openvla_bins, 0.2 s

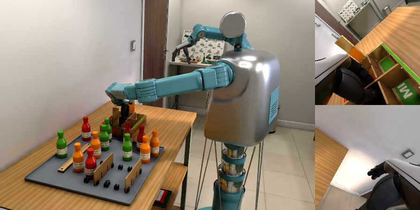R 152 -285 1837, -4 94 33, -83 -22 51, 96, tips 15 -12 123, 21 106 124, 4 106 125. L -181 74 1556, -2 93 38, -20 37 -91, 14, tips 15 -32 125, 22 -61 126, 5 -61 125. Base. Camera 664, 4 -94 -33

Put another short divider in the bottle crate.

128 128 128 128 128 128 255 128 128 128 128 128 128 128 128 128 129 116 124 128 128 128 40 128 128 128 128 128 128 128 127 128 128 128 128
